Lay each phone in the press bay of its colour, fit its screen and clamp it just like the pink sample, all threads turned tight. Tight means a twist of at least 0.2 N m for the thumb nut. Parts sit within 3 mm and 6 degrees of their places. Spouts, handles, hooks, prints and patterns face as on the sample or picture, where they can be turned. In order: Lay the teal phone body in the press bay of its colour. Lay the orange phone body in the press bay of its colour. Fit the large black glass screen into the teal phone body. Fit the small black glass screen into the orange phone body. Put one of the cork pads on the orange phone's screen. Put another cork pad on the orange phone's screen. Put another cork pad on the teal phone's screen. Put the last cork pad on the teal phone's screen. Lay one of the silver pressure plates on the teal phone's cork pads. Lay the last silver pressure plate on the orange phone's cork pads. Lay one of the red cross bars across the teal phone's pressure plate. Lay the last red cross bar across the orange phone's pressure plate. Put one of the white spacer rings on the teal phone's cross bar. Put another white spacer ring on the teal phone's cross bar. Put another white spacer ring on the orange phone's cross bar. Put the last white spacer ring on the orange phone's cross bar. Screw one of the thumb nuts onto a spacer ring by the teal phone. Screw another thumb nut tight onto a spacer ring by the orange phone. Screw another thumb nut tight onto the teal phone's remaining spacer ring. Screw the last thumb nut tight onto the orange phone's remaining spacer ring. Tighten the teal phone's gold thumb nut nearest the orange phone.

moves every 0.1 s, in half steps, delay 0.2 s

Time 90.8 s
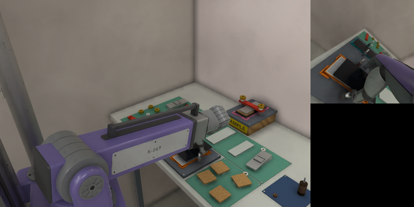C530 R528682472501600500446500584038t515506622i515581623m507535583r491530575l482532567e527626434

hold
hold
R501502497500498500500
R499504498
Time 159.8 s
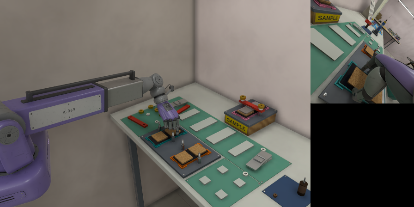C530 R508683509499600500555500417032t515511622i515581623m506535584r491530576l482532568e472628512

R499484496t500497500i500502500r500500497
R499478496t500501500i500504500m500500501l501500501
R501478497t500499500i500506499m500502507r500501503l500501506
R499486498
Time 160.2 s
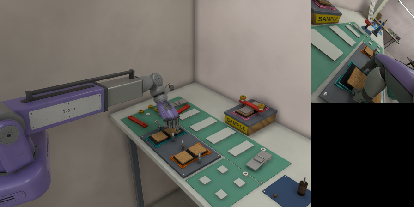C530 R508681509499600500555500417033t515510622i515581623m506534580r491530572l483531564e472627512

R499494498m500501503r500501503l500500504
Rm500501502r500501502l500501502
Rl500501502
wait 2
Rt500498501i500502500
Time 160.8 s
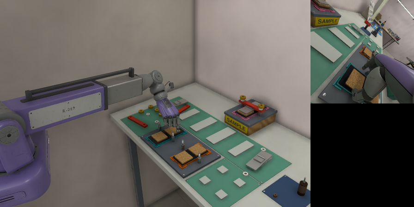C530 R508679509499600500555500417037t515509622i515586622m506536587r491532578l482532570e472624512

Rt500492501i500508499
Rt500487501i500513497
Rt500486500i500513497
Rt500489499i501509497
hold
